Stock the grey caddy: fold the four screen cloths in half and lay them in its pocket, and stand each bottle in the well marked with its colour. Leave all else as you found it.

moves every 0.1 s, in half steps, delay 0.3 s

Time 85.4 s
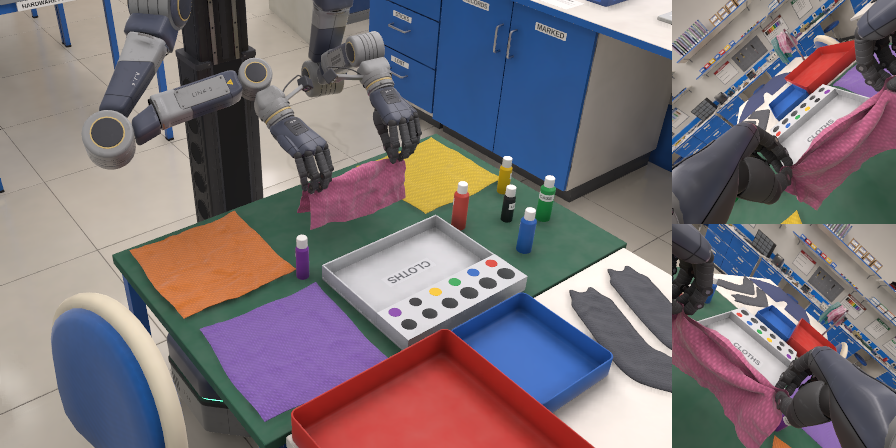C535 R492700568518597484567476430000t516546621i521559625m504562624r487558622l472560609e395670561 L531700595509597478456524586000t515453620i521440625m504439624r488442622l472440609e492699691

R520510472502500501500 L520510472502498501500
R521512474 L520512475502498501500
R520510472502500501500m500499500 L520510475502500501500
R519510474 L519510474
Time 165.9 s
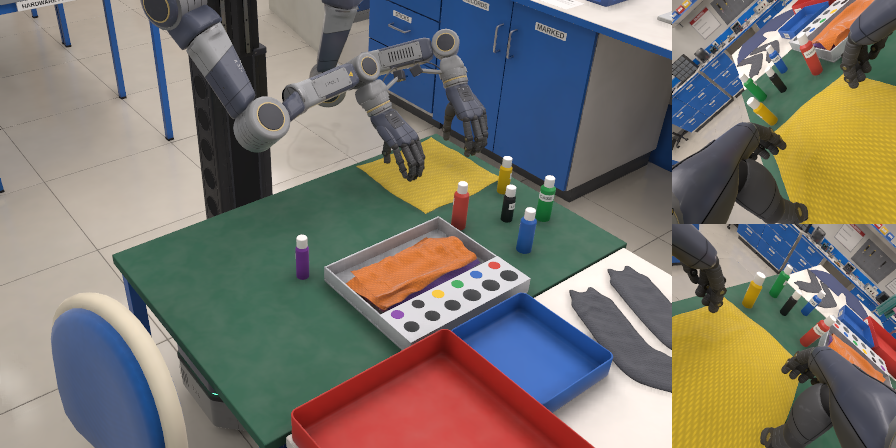C535 R537728630505600502570498429076t515501624i521592625m504592625r487593622l472593608e460680592 L573727657496600496452502588076t515499625i521408626m504407625r488407621l473406607e493699687

R497524500 L497522500
R497518500 L497518500
R497512500 L497512500
hold
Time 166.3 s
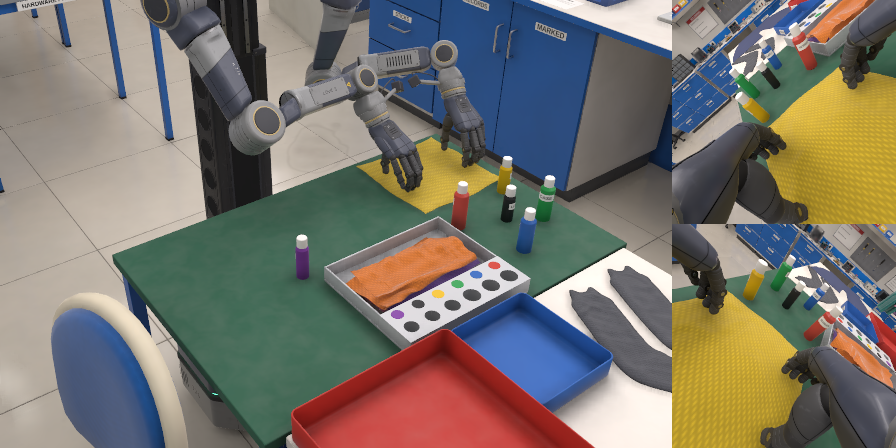C535 R537734630505600502570498429076t515501624i521592625m504592625r487593622l472593608e458681593 L573734657496600496452502588076t515499625i521408626m504407625r488407621l473406607e491699688

L497502500
hold
hold
Rt500502500i500498500m500498500r500498500l500499500 Lt500498500i500501500m500501500r500505500l500505502
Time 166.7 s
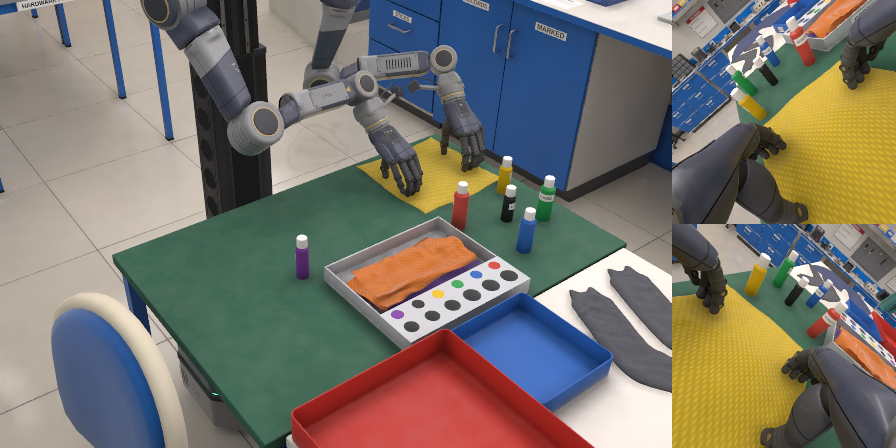C535 R537735630505600502570498429076t515501624i521592625m504592625r487593622l472593608e458682594 L573735657496600496452502588076t515499625i521408626m504408625r488407621l473406607e490699688

Rt500503501 Lt500492500i500504500m500502500
Lt500486500i500507500m500504500
Rm500498500 Lt500484500i500507500m500505500r500503500l500502500
Rt500503500i500498500r500494500l500498500 Lt501484500i500506500m500507500r500504500l500503500
Rt501508500i500496500m500498500 Li500505500m500507500r500505500l500504500
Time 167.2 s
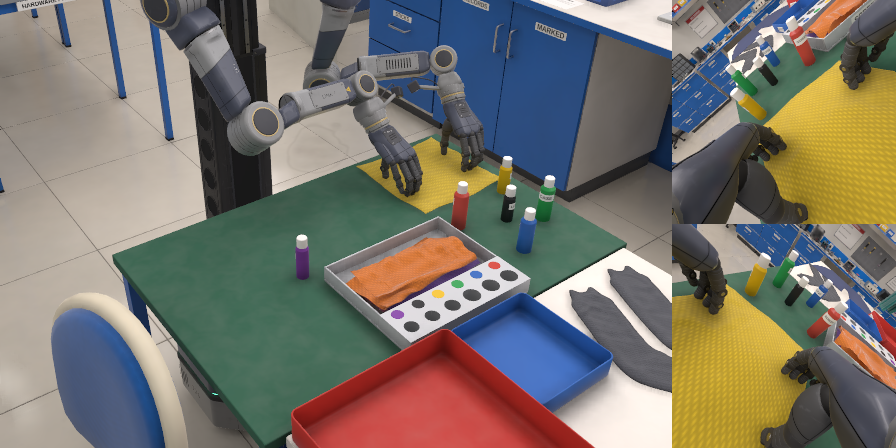C535 R537735630505600502570498429074t515502625i521590625m504591625r488591622l473589609e458682594 L573735657496600496452502588072t515496624i521412626m504408625r488412621l473411609e490699688

Rt501514500i500493500m500497500 Lt500491500r500506500l500505500
Rt501517500i500493500m500496500r500497500l499502499 Lt500494500m500505500r500506500l500505500
Rt501516500i500493500m500495500r500497500l499501499 Lt500496500m500502500r500503500l500503500
Rt501515499i500494500m500495500r500495500l499499498 Lt500499500i500498500m500499500r500498501l500498500
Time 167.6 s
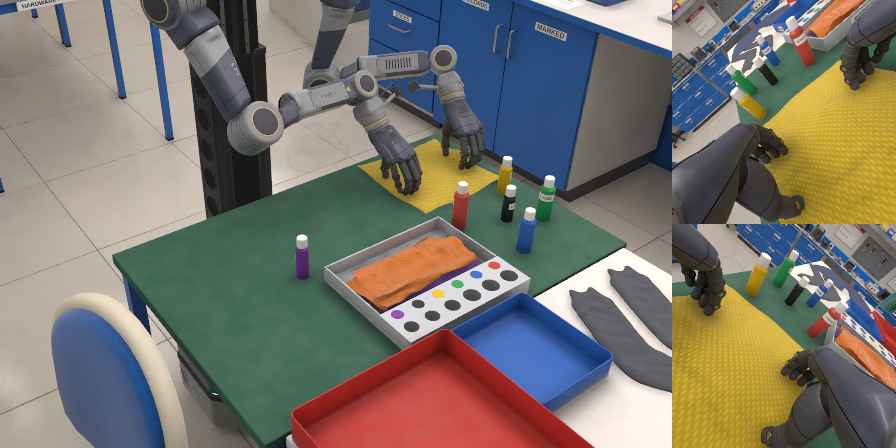C535 R537735630505600502570498429068t515504625i521586625m504589625r488586622l474584611e458682594 L572735657496600496452501588057t515489625i521419626m504416625r488417621l473416609e490699688

Rt501510499m500495500r500495500l499498498 Lt500503500i500496500m500497500r500494500l500494500
Rt500507499m500496500r500494500l499496498 Lt500504500i500495500m500497500r500493500l500493500
Ri500498500m500495500r500494500l499496499
Rt500503500r500495500l500496500 Lt500503499
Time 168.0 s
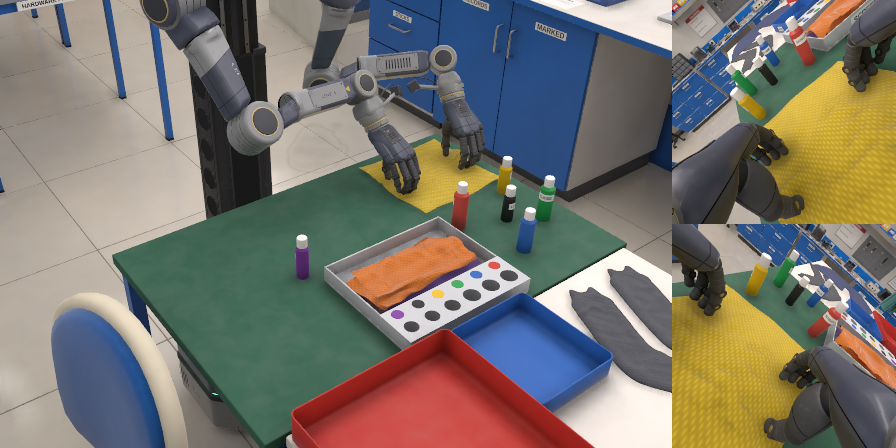C535 R537735631505600503570498429052t515514624i521578625m504584625r488581622l473581610e458682594 L572735657496600496452501588058t515490625i521417626m504416625r488418622l473416609e490699688

Rt500502500i500499500m500497500r500498500l500499500 Lt500497500i500502500m500501500r500506500l500507500
Rt500499500i500503500m500501500r500503500l500503501 Lt500491500i500505500m500503500r500507500
R497504500t500496500i500507500m500503500r500508500l501506500 Lt501485499i500508500m500504500
Rt500494500i500507500m500504500r500509500l500508500 Lt501487499r500503500l500501499
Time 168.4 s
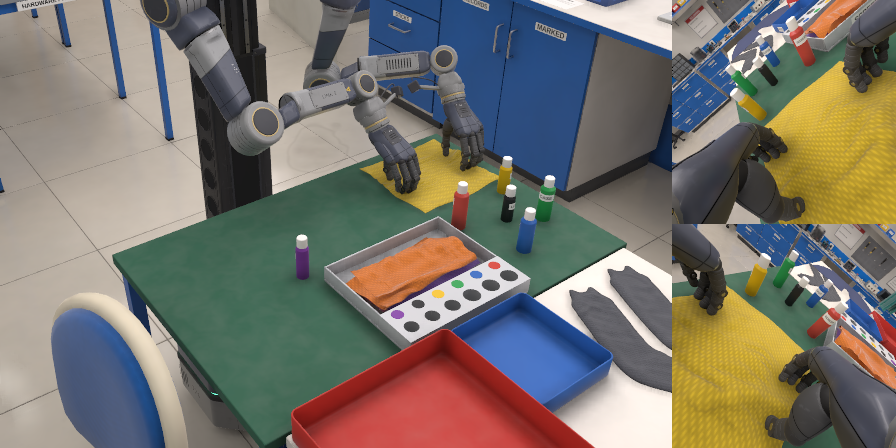C535 R537735630505600502570498429048t515515624i521576625m504580625r488575622l472577609e458682594 L573735656496600496452501588062t515491624i521414626m504415625r488414621l473413610e490699688

Rt500494500m500504500l500507500 Lt500491499m500503500r500503500l500502500
Rt500493500i500502500l500504500 Li500502500m500505500r500505500l500505500
Rt500493500m500502500 Lt500498500r500505500l500505500
Rt500492501 Lt500499500r500504500l500504500
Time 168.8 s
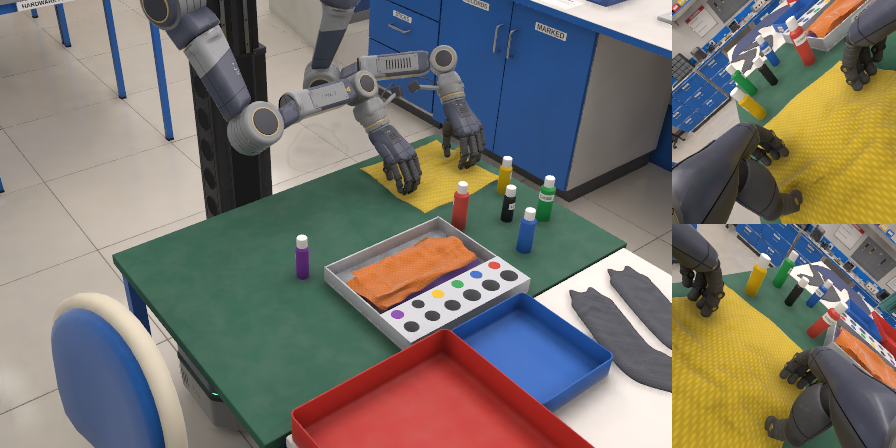C535 R537735630505600502570498429055t515514624i521583625m504584625r488584622l472586609e458682594 L573735657496600496452501588047t515482624i521422626m504418625r488421621l473419609e490699688

Lm500504500r500503500l500503500
Rt500492500
Rt500501500i500499500m500499500r500495500l500495500 Lt500500501m500502500r500501500l500501500
Rt500507499i500496500m500498500 Lt500503501i500498500m499500500r500496500l500496500
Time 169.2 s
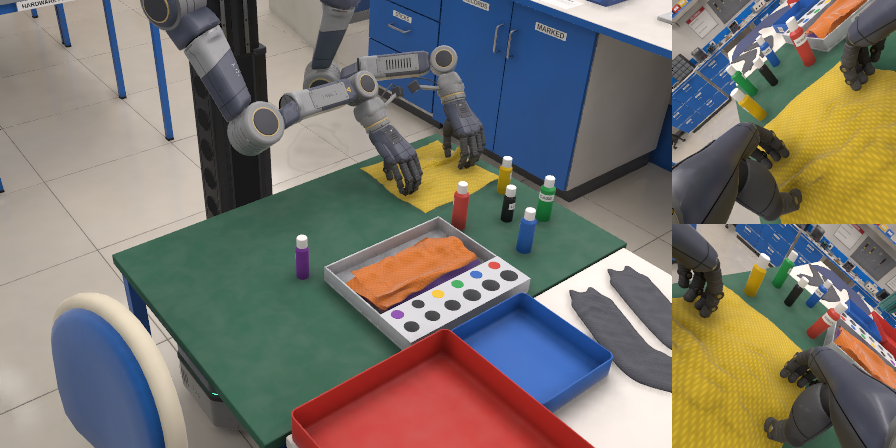C535 R537735630505600502570498429057t515512625i521584625m504585625r488584622l473587609e458682594 L573735656496600496452502588046t515482624i521423626m504420625r488427621l472425609e490699688

Rt500501500i500499500m500499500 Lt500505500i500496500m500498500r500491500l500491500
Rt500498500i500499500m500498500r500502500l500503500 Lt500507500i500495500m500497500r500491500l500491500
Rt500496500m500498500 Lt500508500r500494500
Lt500508500m500498500
Rt500496500 Lt500509500m500498500
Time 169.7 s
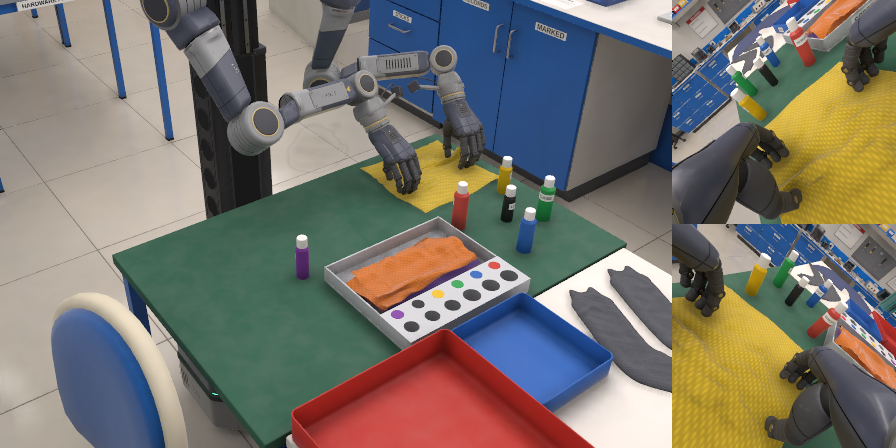C535 R537735630505600502570498429054t515514624i521582625m504584625r488580622l473582609e458682594 L573735656496600496452502588047t515482624i521420626m504420625r488421622l472419609e490699688

Rm500499500 Lt500509500m500498500
Rm500499500 Lt499508500m500498500
Rt500496501 Lm500498500
Rt500502501i500498500r500494500l500494500 Lt500498500i500501500m500501500r500506500l500505500
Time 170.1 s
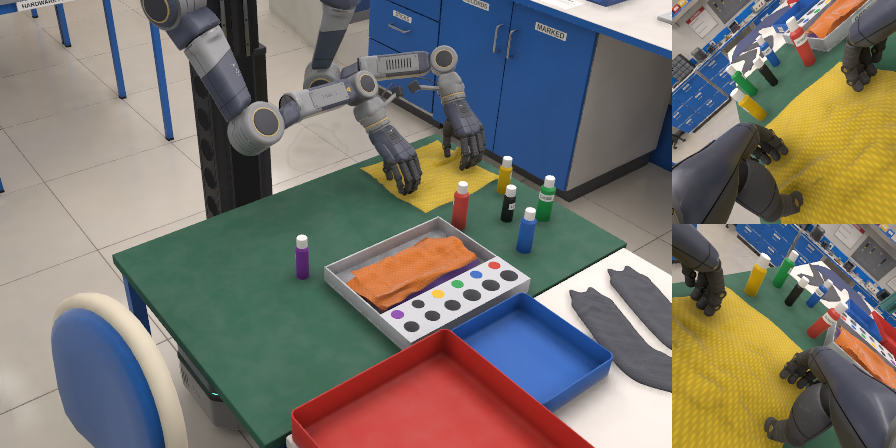C535 R537735630505600502570498429055t515513624i521582625m504583625r488583622l473585610e458682594 L573735656496600496452502588054t515487624i521418626m504418625r488417621l472416609e490699688

Rt500509500i500495500m500498500 Lt500490500i500504500m500503500
Rt501514498i500493499m500496499 L498504503t501484499i500507500m500504500
Rt500499500i500501500m500499500r500503500l500503500 Lt501484498i500507499m500504499l500502500
Ri500503500 Lm500504499r500502500l500503500
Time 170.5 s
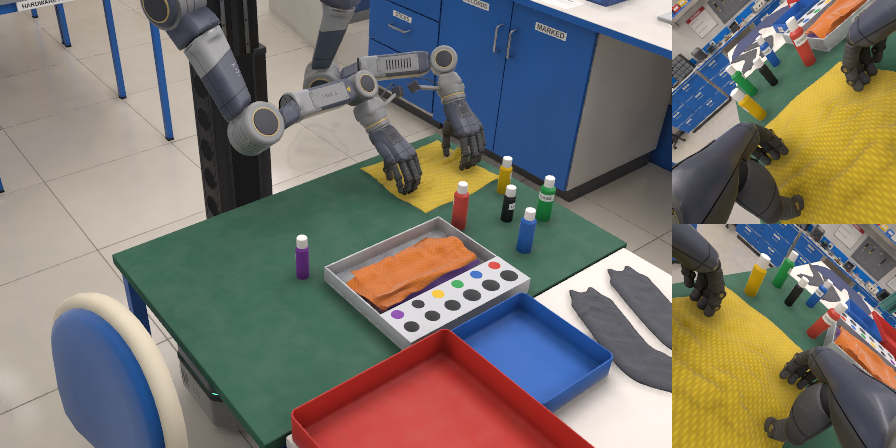C535 R537735630505600502570498429052t515514625i521580625m504582625r488578622l473580610e458682594 L573735657496600496452502588055t515488624i521419626m504418625r488422622l472420609e490699688

Rt500496500i500502500m500499500r500501500l500501500 Lt500492499i500503499m500505500r500504500l500505500
Rt500497500i500499500m500498500 Lt500498500i500501500r500505500l500505500
Lt500501501
Rt500502500r500495500l500495500 Lt500502501i500499501
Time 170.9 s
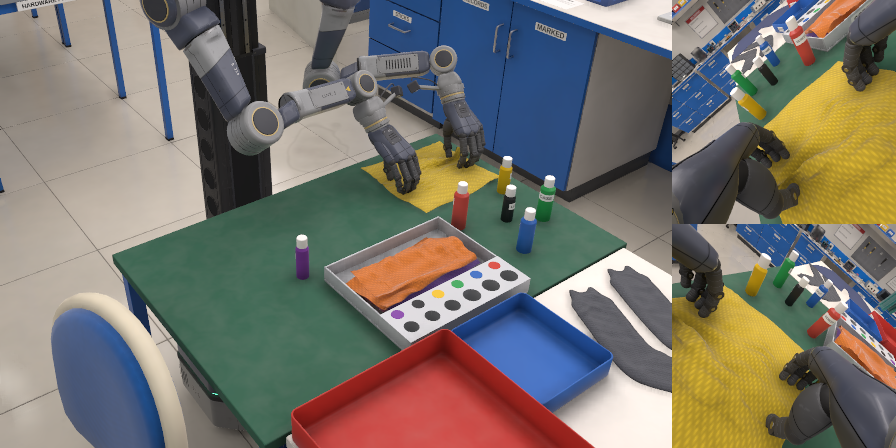C535 R537735630505600502570498429049t515515624i521579625m504580625r488580622l473582610e458682594 L573735656496600496452502588035t516475623i521427625m504423624r488426622l472424609e490699688

Rt500508500i500497500m500499500r500495500 Lt500504501i500498500r500498500l500498500
Rt501514498i500494499m500497499 Lt499507501i500498500m500501500r500496500l500495500
Rt501515498i500493499m500496499r500498500l500498500 Lt499508501i500498500r500495500
Rt501514498i500494500m500496500r500497500l500497500 Lt499509501
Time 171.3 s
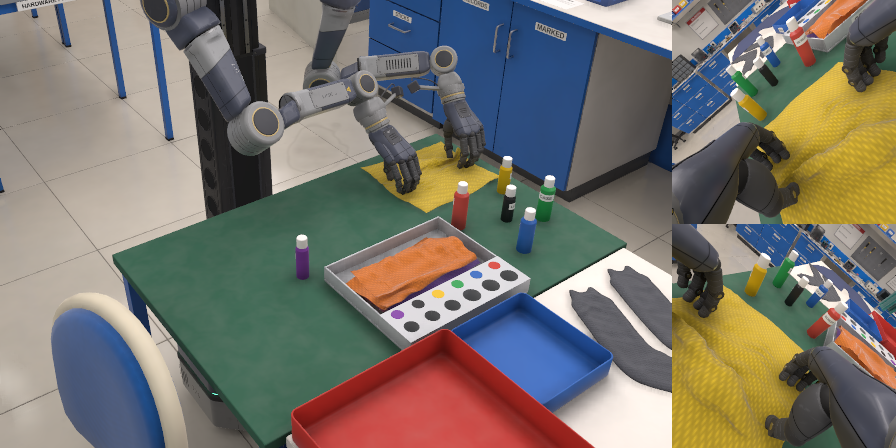C535 R537735630505600502570498429046t515517624i521577625m504578625r488575622l473577610e458682594 L573735656497600496452502588036t516475623i521425625m504423625r488427622l472425609e490699688

Rt500507499i500497500m500497500r500496500l500496500 Lt499510501
Rt499501500m500497500r500496500l500495500 Lt499511501
Rt499498501r500496500l500496500 Lt499511501m500500501
Rt499497501 Lt500505501r500503500l500502500
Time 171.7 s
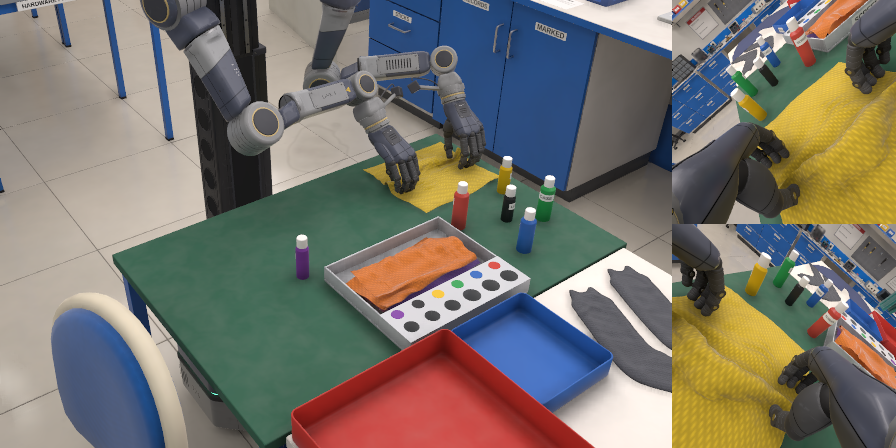C535 R537735630505600502570498429027t516530622i521570625m504574624r488572622l473574610e458682594 L573735656496600496452502588038t515477624i521424625m504424625r488423622l472422609e490699688

Rt499496501i500501500r499500500l500500499 Lt500497500i500502500m500501500r500506500l500505500
Rt499492502i500503501m500500501r500504500l500504500 Lt501491499i500505500m500502500
Rt499490502i500504501m500501501r500506500l500506500 Lt501487498i500507499m500503499
Rt499489502r500505500l500505500 Lt501489498i500505499m500504499l501502500
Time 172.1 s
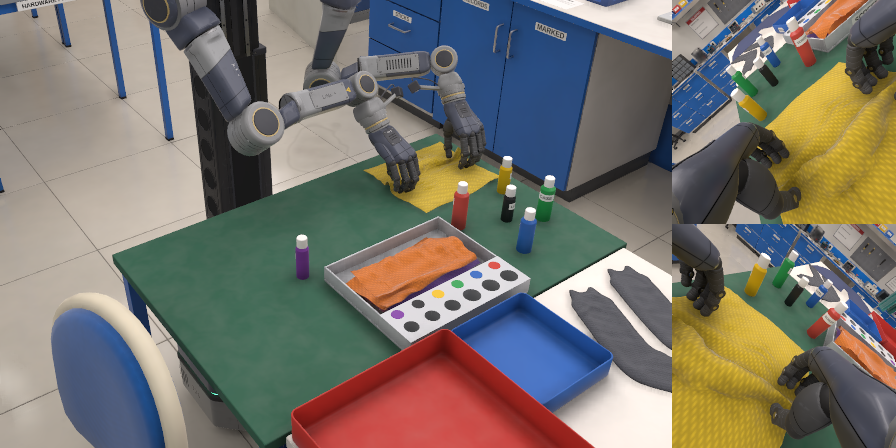C535 R537735630506600502570497429027t516530623i521570624m504573624r487568622l473570609e458682594 L573735656497600496452502588041t515479624i521424625m504424625r488426622l472424609e490699688

Rt499489501m500502500 Lt500496499m500505499r500502500l501503500
Rt499488501 Lt499502501i500500501r500503500
Rt499488501 Lt499504501i500498501m500504500l500502500
Rt499490501i500498500m500498500r500498500l500499500
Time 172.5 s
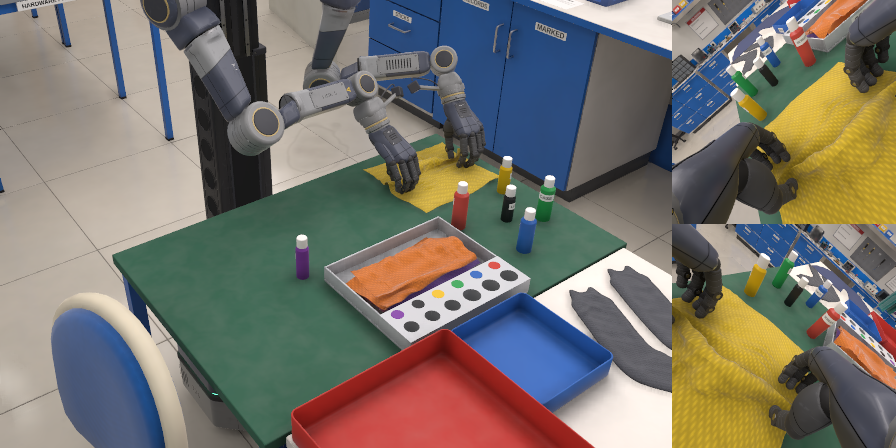C535 R537735630506600502570497429034t515525624i521574625m504574625r487574622l472576609e458682594 L573735656497600496452502588026t516469622i521431624m504424625r488430622l473428609e490699688

Rt499495501i500499500m500500501r500496500l500497500 Lt500504501r500499500l500499500
Rt500504500i500497500m500499500r500495500l500495500 Lt500506501i500499500m500503500r500497500l500497500
Rt501510498i500495499m500498499r500496500 L495504504502500501500t500507501i500499500r500496500l500496500
Rt501511498i500495499l500497500 Lt499508501
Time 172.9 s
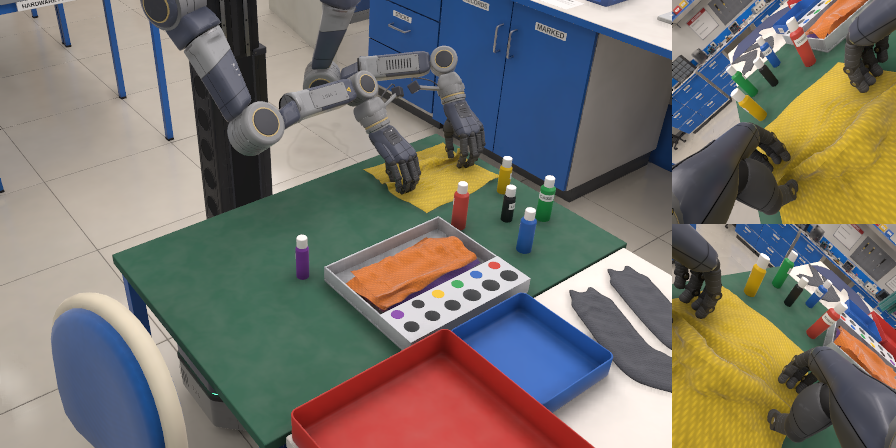C535 R537735630505600502570498428036t515522624i521573625m504574625r487572622l472574609e458682594 L573735656497600495452502588030t515471623i521429625m504425625r488431622l473429609e490699688

Rt501512497i500494498m500497499r500498500l500498500 Lt500502501m499500500r500503500l500503500
Rt501510498i500496499m500497500r500498500l500498500 Lt500496500i500503500m500501500
Rt500505499m500497500r500498500l500498500 Lt501491498i500506499m500503499r500503500
Rt499499501i500500501r500498500l500498500 L498504503t501488497i500507499m500504499
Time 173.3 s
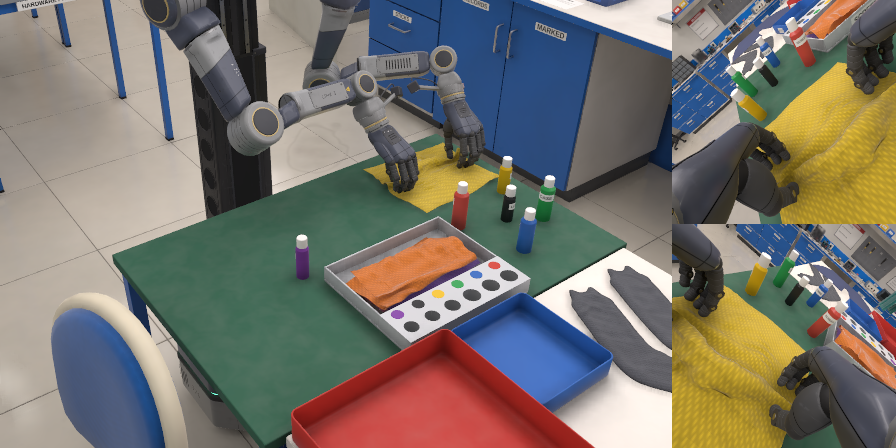C535 R537735630505600502570498429023t516532622i521567624m504572624r487569622l472571609e458682594 L573735656497600496452502588032t515474624i521428625m504425625r488429622l472427609e490699688

Rt499499501i500500501r500498500l500497500 Lt501488497i500505499m500505499r500501500l500501500
Rt500501500i500499500m500497500r500498500
R496502502t500503499i500497499m500496500r500498500l500498500 Li500503500m500505500r500502500l500502500
Rt500505499i500496499m500496500r500498500 Lt500498500m500505500r500502500l500502500
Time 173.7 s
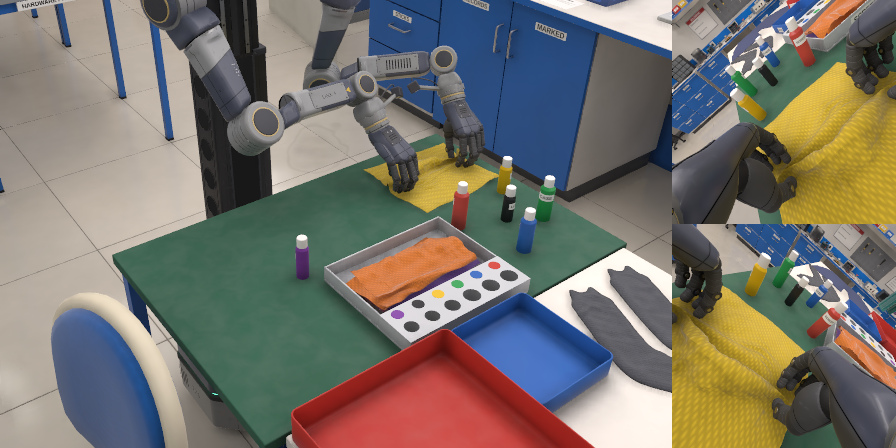C535 R537735630505600502570497429018t516535622i521565624m504570624r487566622l472568609e458682594 L573735656497600496452502588018t516463621i521435624m504426624r488432621l472430609e490699688

Rt500505499m500496500l500499500 Lt500498500i500503500l500502500
Ri500498500m500496499l500499500 Lt500498500i500503499m500505500r500502500l500502500
Rt500503499i500498500m500495499r500499500l500498500 Lt500497499i500503499m500505499r500502500l500503500
Ri500498500r500498500 Li500503499m500506499r500502500
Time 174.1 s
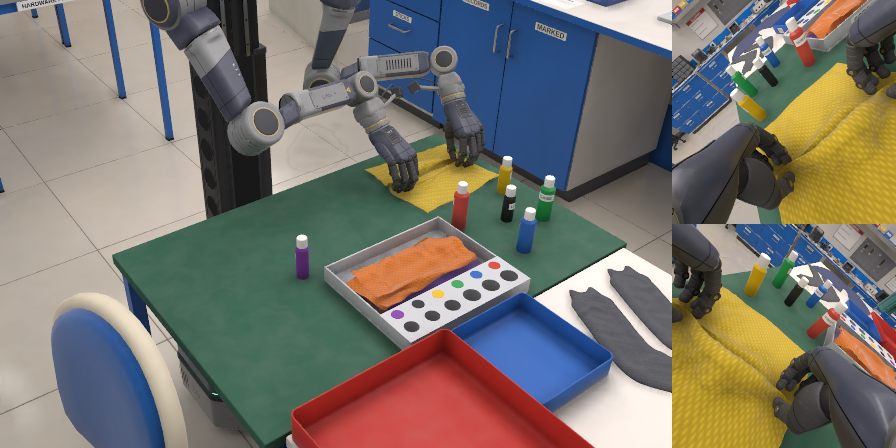C535 R537735630506600501570497429011t516540621i521561623m504569625r487564622l472566609e458682594 L573735656497600496452502588012t516460621i521437624m504428625r488434621l472432609e490699688

Rm500496500l501498500
Rt500501500i500499500m500496500 Lr500501500
Ri500499500r500499500 Lr500501500
Rt500502500m500496500r500499500l500499500 Li500502500l500501500
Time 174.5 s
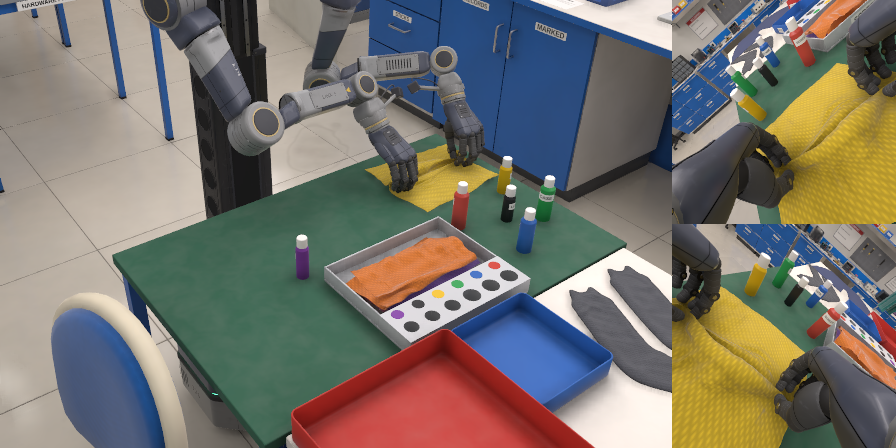C535 R537735630506600501570497429005t516542621i521559624m504567625r487561622l473563609e458682594 L573735656497600496452502588007t516458620i521440624m504432624r488437621l472435609e490699688

Ri500498500r500498500 Lt500498500
Rm500495499l500499500 Lm500503500r500501500
Rt500502500i500498500l500498500 Ll500501500
R495502504t500503499i500498499m500495499r500499500 Lt500498500i500503500m500503500r500501500
R496490502i500497499r500499500l500498500e505494493 L497490505i500503499r500501500l500501500
R497478500l500499500e506490492 L496478502
R505474493t500493502i500505501m500505501r500506501l499506502e504490491 L504476491t499505501i500497500m500498500r500496501l500496500
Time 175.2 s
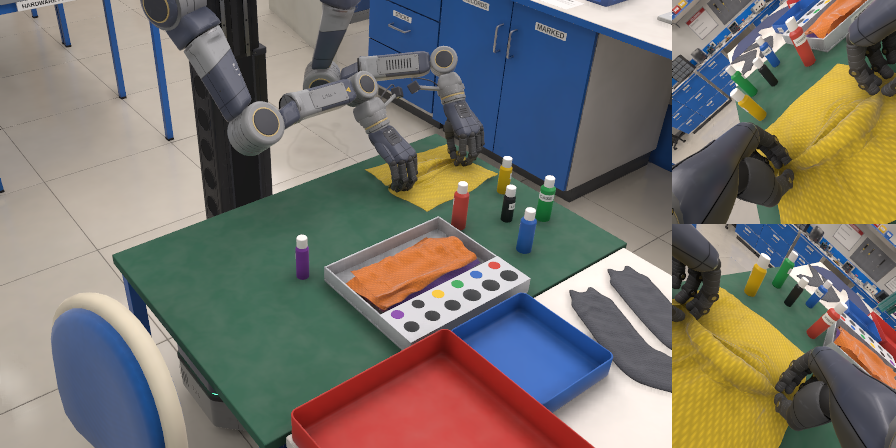C535 R537735630506600501570497429003t516543621i521558624m504565624r487560622l473562609e458682594 L573735656497600496452502588006t516457621i521440624m504432624r488438621l472436609e490699688

R508480489t499476504i500519502m500516502r500514501l499519502 L510480483t499519503i500487502m500491501r500489501l500488501
R504490491t499465503i500528501m500524501r500526500l500525500 L508488486t499527503i500481502m500487501r500487500l499484500
Rt499470501i500523500l501520498 L502496494t499523502i500484501m500489501r500490499l501487500
R497504500i500512500m500511500r500514499l501511498 L497506500r500491499l501492499
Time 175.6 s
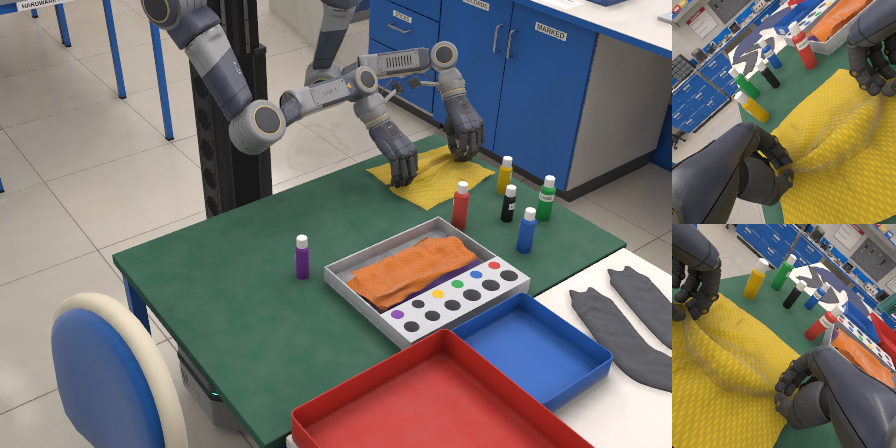C535 R538731629505600502570498429007t516541622i521560624m504564625r487562622l472564611e460680592 L573731655496600496452502588008t516459622i521439624m504434624r488436622l472434609e492699687

R497512500l501505499 L496512502
R497516500t500498500 L497514500
R499516502 L497514500
R499514502 L497514500
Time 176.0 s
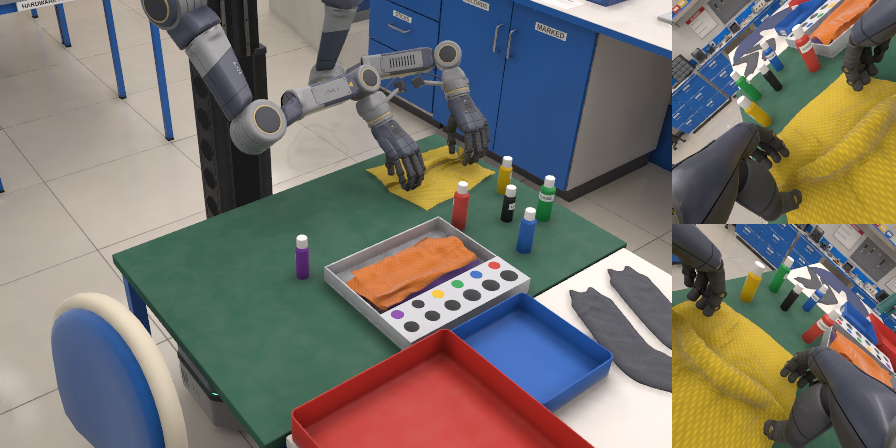C535 R538732628505600502570498429064t515507624i521587625m504586626r487586622l472589609e459680592 L574732654496600496452501588048t515484624i521421626m504421625r488422621l473419610e493699687

R497510500 L497510500
L498504499
hold
Lt501500500m500499500
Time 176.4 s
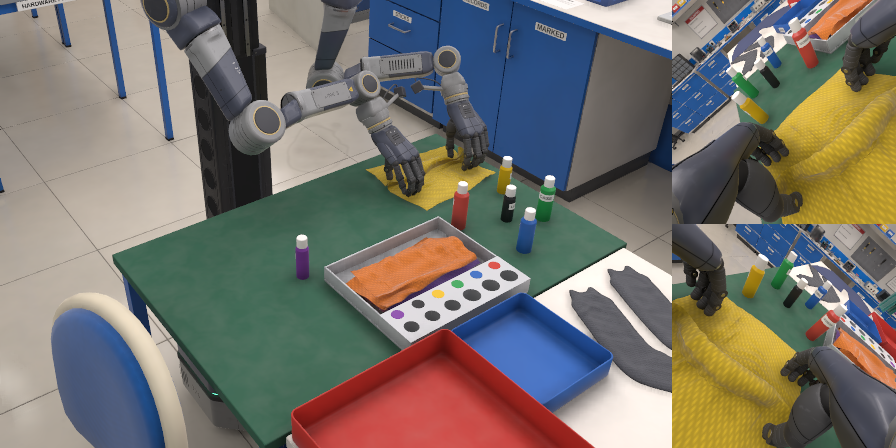C535 R538735628505600502570498429066t515506624i521587626m504587626r487587622l473588609e459681593 L574735654496600496452502588050t515486624i521421626m504421625r488420621l473418609e492699688

hold
Rt500502501i500498500m499497500r500498500l499499500 Lt501498500m500499500r500504500l500504500
Rt500506501m500499500r500495500l499496500 Lt501493500i500503500m500501500r500506500l500507500
Rt501512500i500496500m500497499l499497500 Lt501487499i500506499m500503500
R498504499t501517499i500494500m500497499l500500499 Lt501483498i500508499m500504500r500503500
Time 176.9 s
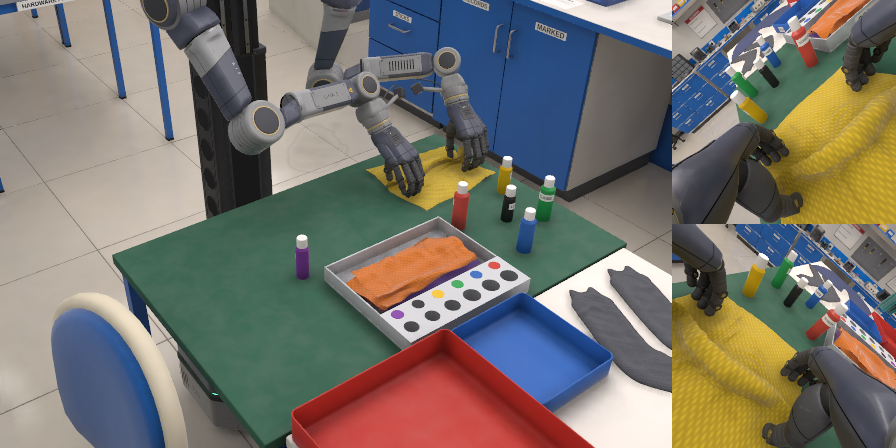C535 R538735628505600502570498429066t515506624i521587626m504587626r487587622l473588610e459681593 L574735654496600496452501588050t515486624i521421626m504421625r488421621l473419609e492699687

Rl499502498 Li500506499m500505499r500502500l500502500
Rt500499500i500502500m500500501r500503500l500504498 Li500504500m500505500r500504500l500503500
Rl499505498 Lt500499500m500505500r500505500l500505500
Rt500495500 Lt500504501r500505500
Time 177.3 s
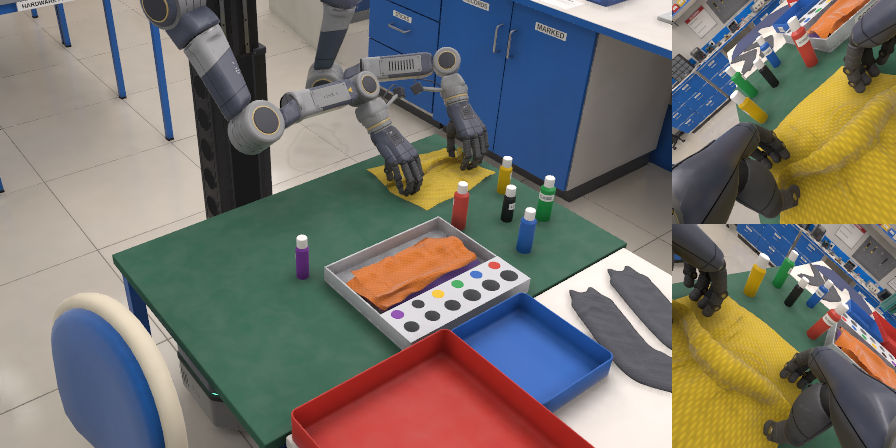C535 R538735629505600503570499429055t515512625i521581626m504584625r487582622l473582611e459681593 L574735654496600496452502588031t515472623i521429625m504423625r488426621l473425609e492699687

Rm500501500 Lm500504500r500504500l500504500
Rm500502500l500501500 L497502505t500504501i500499500
Rm500503500
R497498500500500500500 L497498500500500500500
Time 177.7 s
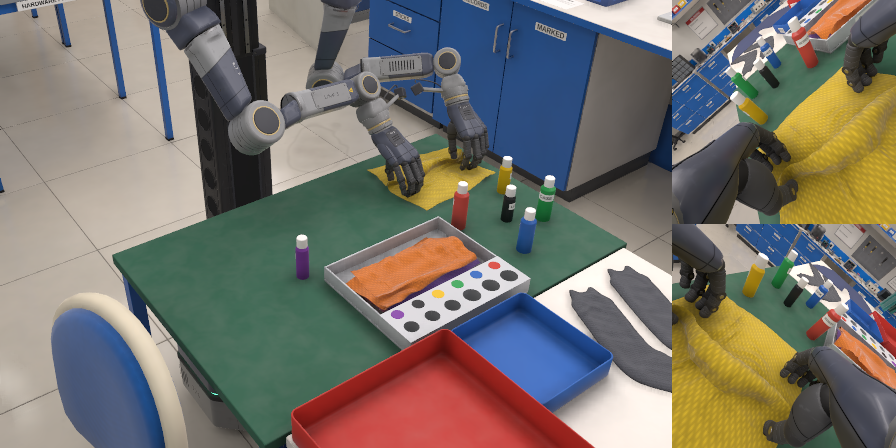C535 R539735628505600502570498429060t515509625i521585626m504583625r487585622l472587609e459681593 L574735653497600496452502588030t516473623i521430625m504426625r488432621l472430609e492699687

hold
hold
Rt500501500m500499500
Lr500501500l500501500
R499500502 L499500502t500498500i500502500m500501500
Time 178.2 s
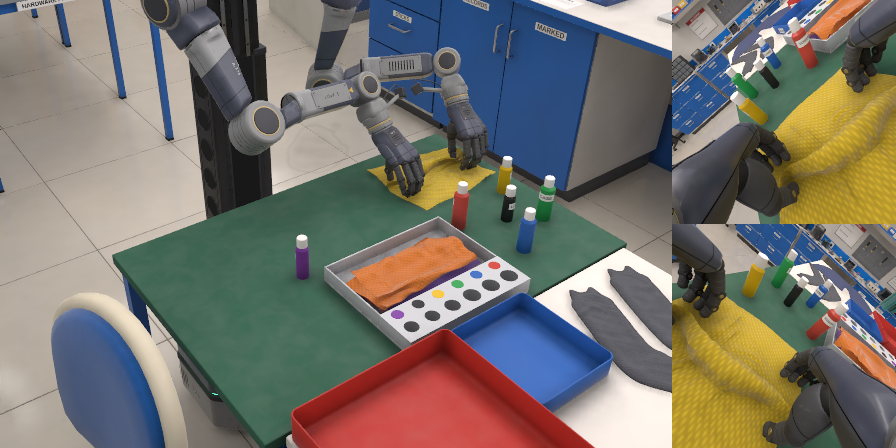C535 R539735628505600502570498429062t515508625i521585626m504586625r487585622l472588609e459681593 L574735654497600496452502588030t515474624i521429625m504428625r488433621l472431609e492699688

R499502502 L500502500t500494499i500504500m500503500
R497504500 L497504500t501489497i500506499m500504499
L497504500t501489497i500506499m500505499r500501500l500501500
Lt500494499r500502500l500502500
Lt499500501i500501500m500503500
Lt500497500i500502500m500504500r500502500l500502500
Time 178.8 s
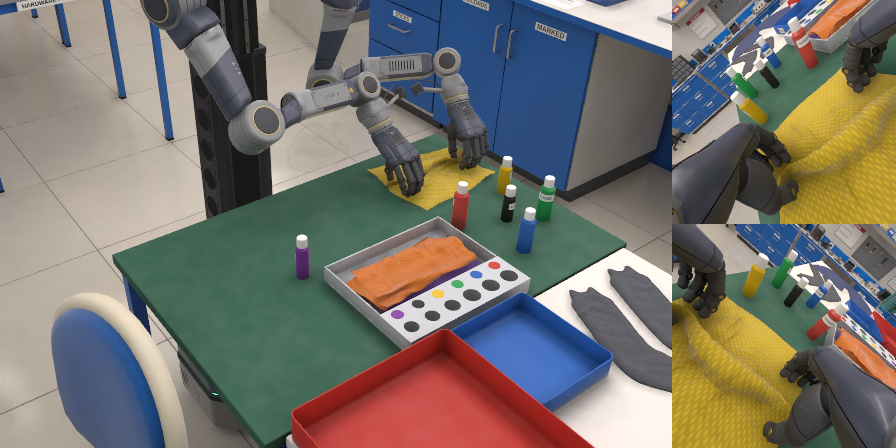C535 R538735628505600503570498429062t515508625i521585626m504585625r487585622l472588609e459681593 L574735653497600496452502588020t516467622i521434624m504430625r488434621l472432609e492699688

Rt501501500 Lt500498500l500502500
Lt500499500i500501500m500504500r500502500l500502500
L498502503t499503501m500504500r500502500l500502500
Rt501502500 Lt499504502i500498501
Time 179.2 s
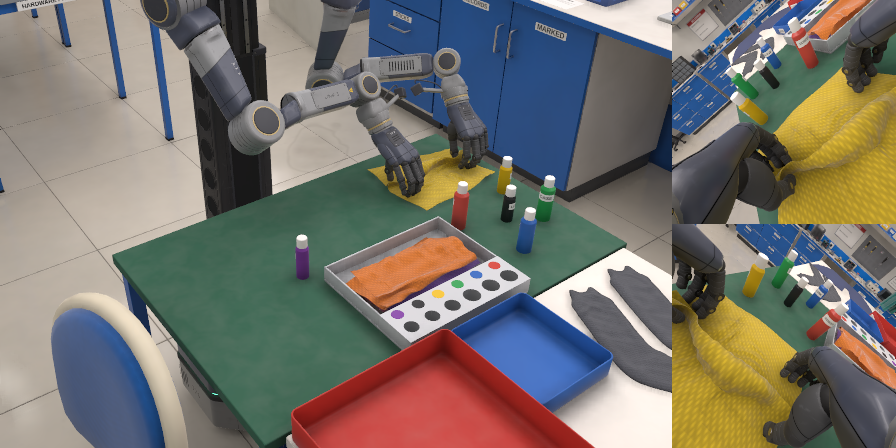C535 R538735628505600503570498429062t515508624i521585626m504585625r487585622l472588609e459681593 L575735653497600495452503588012t516462622i521438624m504432625r488437621l472435609e492699688

Lt499505502r500502500l500501500
Rm499500500 Ll500501500
Lr500502500l500502500
Lt500502500m500503500
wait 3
Lt500501500
hold
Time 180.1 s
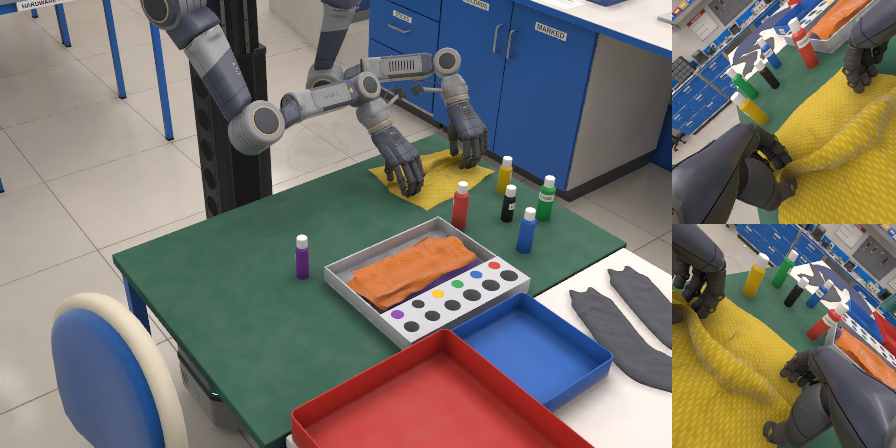C535 R538735628505600503570498429061t515508624i521585626m504585625r487585622l472588609e459681593 L575735653497600495453503588019t515469624i521436625m504433626r488441621l472439609e492699687

hold
Rt501502500
hold
hold
Rm500499500
hold
hold
hold
Rt502503500
hold
Lt500501501
Rm500499500
hold
Lt500501500
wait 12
Rt501504500
hold
hold
hold
hold
hold
hold
hold
Rt501504501
hold
Rm500498501 Lr500499500
Rm500498500 Li500499501r500497500l500497500
Rm500499500 Lt500502501m500501500r500494500l500494500
Li500499500
Lt500503501
Lt500504500m500502499
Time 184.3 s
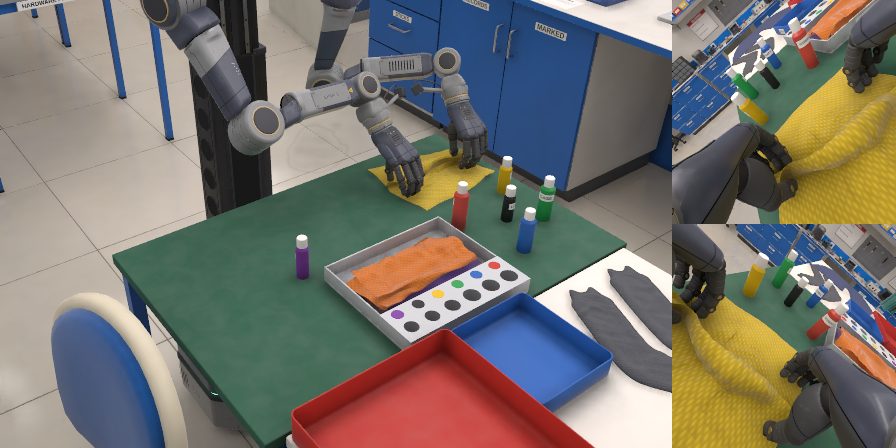C535 R538735628505600503570499429061t515509625i521585626m504584626r487585622l472588609e459681593 L575735653497600495453503588019t515469624i521436626m504434626r488439621l472437609e492699687

Rt502503499 L496506502
Lt500505500
Lm500502500
Rm500501500 Lt500505501
Rt501502500 Lt500502501m500501500r500504500l501504500
Lt501496500i500503500r500505500l501505500
